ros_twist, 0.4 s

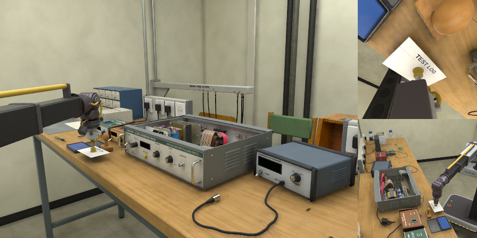R 113 806 24, 0 0 -100, 94 34 0, 0. Camera 550 -144 337, -11 98 -19, 99 11 -3

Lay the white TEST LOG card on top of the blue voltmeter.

twist: {linear: {x: 0.000, y: 0.000, z: 0.081}, angular: {x: 0.00, y: 0.00, z: 0.00}}
gripper: {position: 0.000}
